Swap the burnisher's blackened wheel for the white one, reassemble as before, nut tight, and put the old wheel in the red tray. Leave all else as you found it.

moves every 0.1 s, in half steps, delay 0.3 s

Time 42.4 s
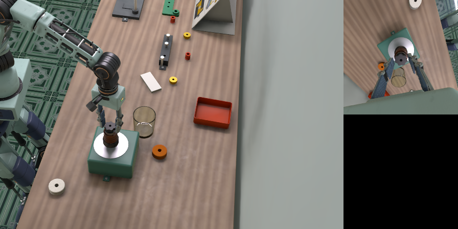C550 R468823503502600499416502554048e391725533

R499500502500608500500
R500500500499608502500
R500500500502608501500
R500502500500608500500e504500505
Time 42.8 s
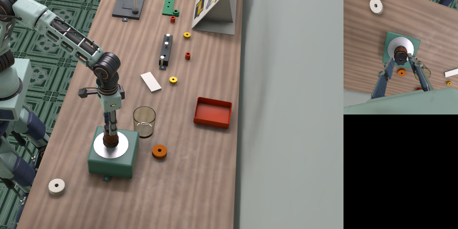C550 R468823503502600500481501598048e392725537

R500502500500608500500
R500500500500608500500
R500500500500608500500
R500500500500606500500
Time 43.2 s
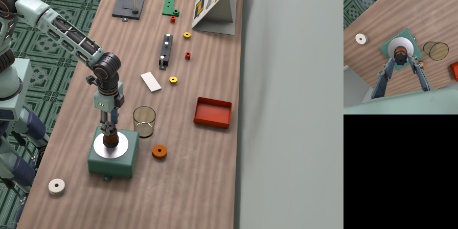C550 R468824503501600499559500581048e393725539

R500500500500608500500
R500500500500606500500
R500500500500608500500
R500500500500608500500
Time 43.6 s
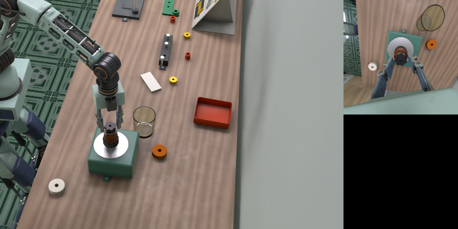C550 R468824503502600500599499512048e394725542

R500502500500608500500
R500502500500608500500
R500500500500606500500
R500500500500608500500
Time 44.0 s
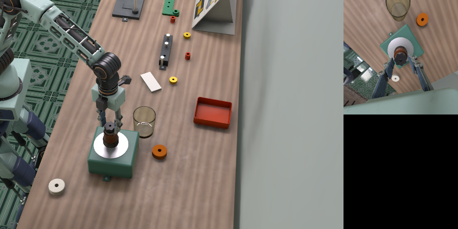C550 R468824503502600499569499428048e396725545

R500500500500604500500
R500500500500588500500
R500500500500564500460e502502501
R500500500500512500460
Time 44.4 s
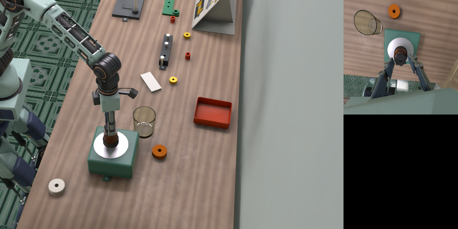C550 R468824503502600500505499400048e398725548

R500500500500458500460
R500500500500420500500
R500500500500402500500
R500498500500394500500
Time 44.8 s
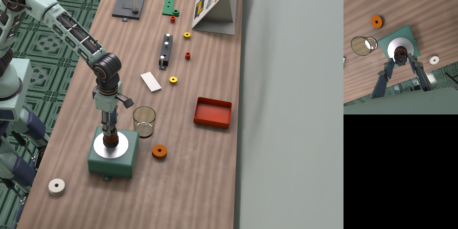C550 R468824503501600500478500402048e398725547

R500500500500394500460
R500500500500394500490
R500500500500394500490
R500500500500394500490
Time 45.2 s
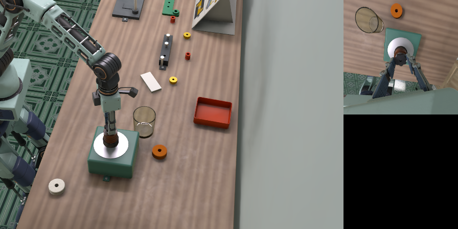C550 R468824503501600499558499419037e396725545

R500500500500394500500
R500500500500394500500
R500500500500392500500
R500500500500392500500
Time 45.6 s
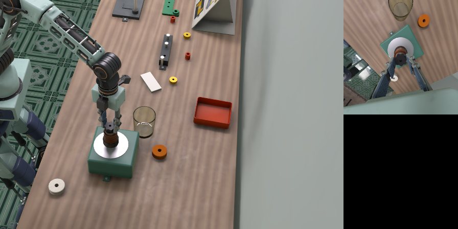C550 R468824503501600499597499476037e395725542

R500500500500390500500
R500500500500392500500
R500500500500394500500
R500498500500392500500
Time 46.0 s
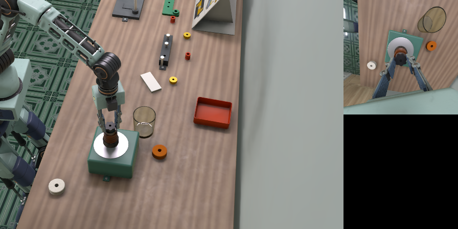C550 R468824503501600499584499555037e393725540

R500498500500392500500
R500498500500392500500
R500498500502392501500e493502478
R500498500500394500500
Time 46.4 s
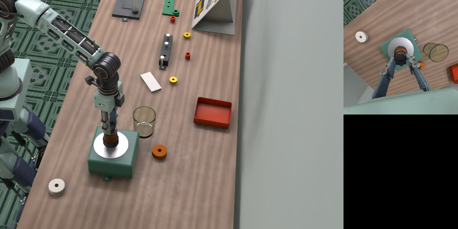C550 R468824503501600499518501598037e392725537

R500498500500394500500
R500498500500392500500
R500498500500392500500
R500498500500392500500
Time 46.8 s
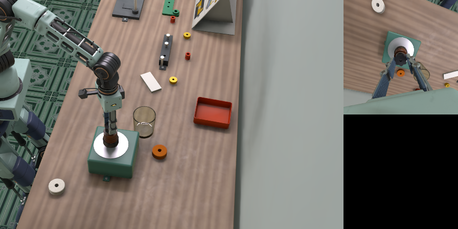C550 R468824503501600499441502581037e391725534

R500498500500392500500
R500498500500392500500
R500496500500392500500
R500496500500394500500
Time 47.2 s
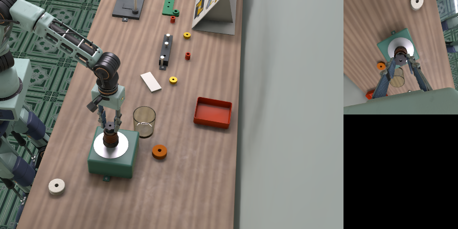C550 R468824503501600499401502512037e389725531

R500496500500396500500
R500494500500410500500
R500494500500432500500
R500494500500464500500
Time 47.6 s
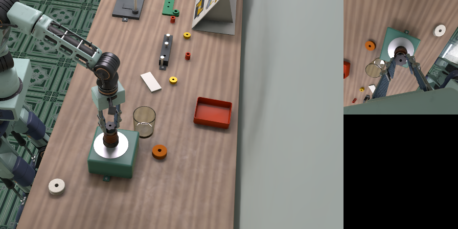C550 R468824503501600500423501436037e388726527

R500494500500488500500
hold
hold
R500500500
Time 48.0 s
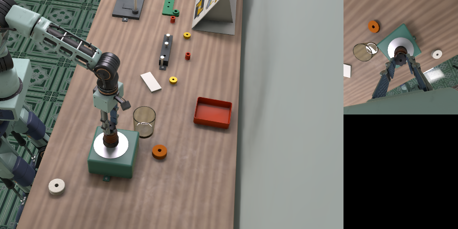C550 R468824503501600500456500410037e387727525

hold
hold
hold
R500498500500526500511
R500496500500556500500
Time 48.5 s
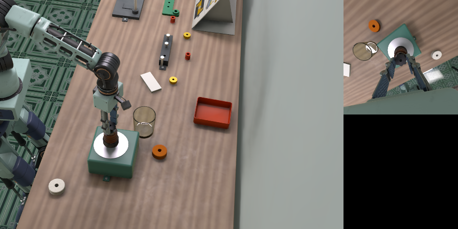C550 R468824503501600500456500410037e387727525

R500496500500582500500
R500498500500600500500
R500500500499604502500
R499502502499606502500
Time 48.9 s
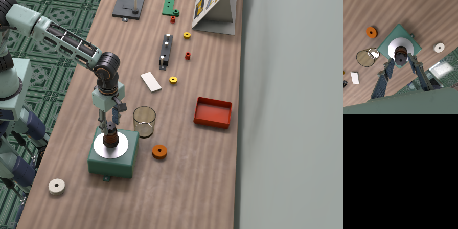C550 R468823503501600500419501441048e388726527

R500500500500606500500
R500500500500608500500
R500500500500608500500
R502500501500606500500
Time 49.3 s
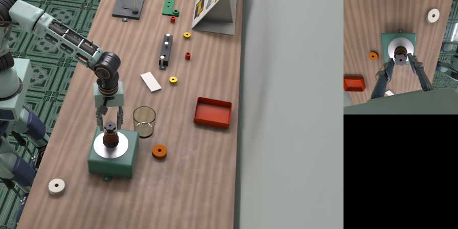C550 R468823503501600500402501517048e390725531

R500500500500608500500
R500500500500610500500
R500502500500608500500
R500502500502606501500
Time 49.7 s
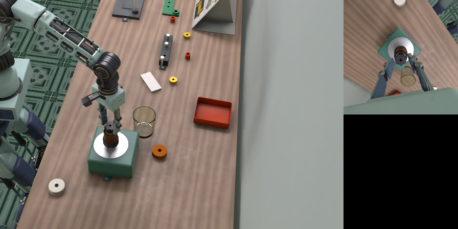C550 R468823503501600499446501584048e391725535

R500500500502606501500
R500500500500606500500
R500500500500608500500
R499500502500606500500e503500507
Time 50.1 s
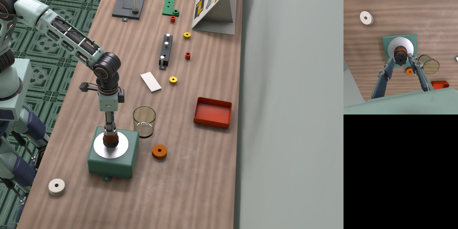C550 R468823503501600500513500599048e393725538

R498500499499608502500
R498500499500606500500
R502500501500608500500
R500500500500608500500
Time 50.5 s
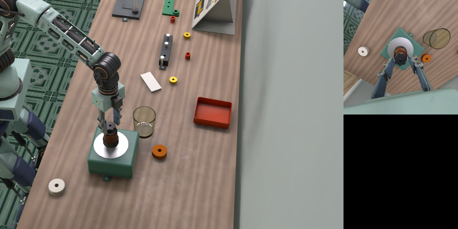C550 R468823503501600499587499550048e394725540

R500502500500608500500
R500500500500608500500
R500500500500608500500
R500500500500606500500
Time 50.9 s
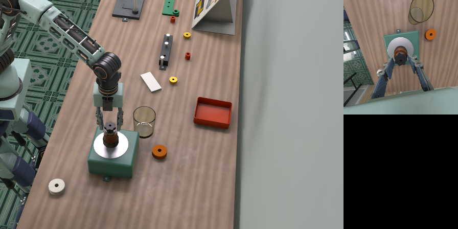C550 R468823503501600499598498481048e395725543

R500502500500608500500
R500502500500608500500
R500500500500606500500
R500500500500604500500
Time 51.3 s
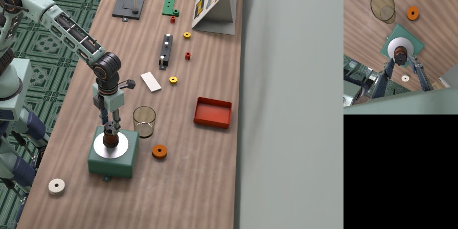C550 R468823503502600500552499415048e397725546

R500500500500588500500e504500505
R500500500500564500460
R500500500500510500460
R499500502500458500460
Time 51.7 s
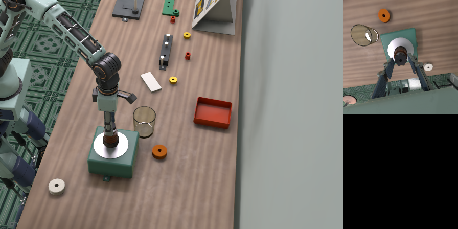C550 R468824503501600500480500402048e398725548

R500500500500422500490
R500500500500400500490
R500500500500392500490
R500500500500392500500
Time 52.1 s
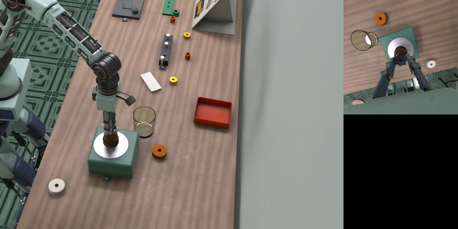C550 R468823503501600500510500400038e398725547

R500500500500392500500
R500500500500392500500
R500500500500394500500
R500500500500394500500
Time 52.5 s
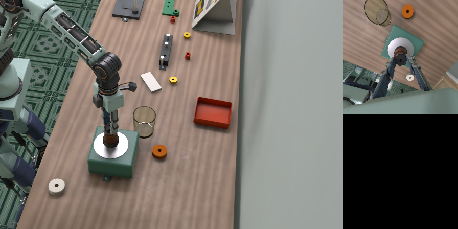C550 R468823503501600500580499440037e396725545

R500500500500394500500
R500500500500394500500
R501500498500392500500
R501500498501394498500
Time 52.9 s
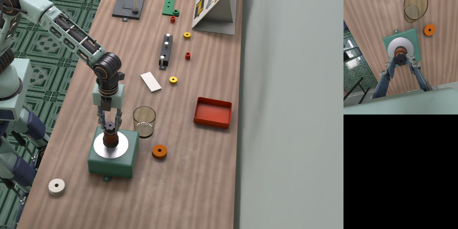C550 R468823503501600499600499506037e395725542

R501500498501394498500
R501500498500394500500
R500500500500392500500
R500500500501394498500
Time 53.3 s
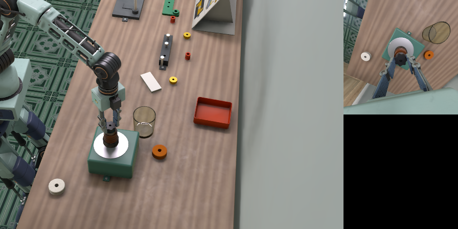C550 R468823503501600500564500577037e394725539

R500500500501394498500
R500500500500392500500
R500500500500392500500
R501500498500392500500e492504480
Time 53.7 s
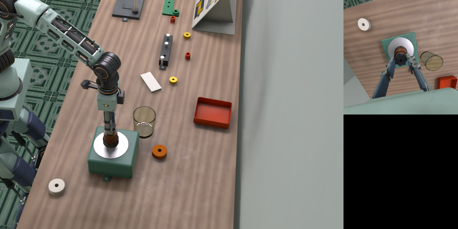C550 R468823503501600499478501598037e392725537

R500500500500392500500
R500500500500394500500
R502498501500394500500
R500498500500392500500
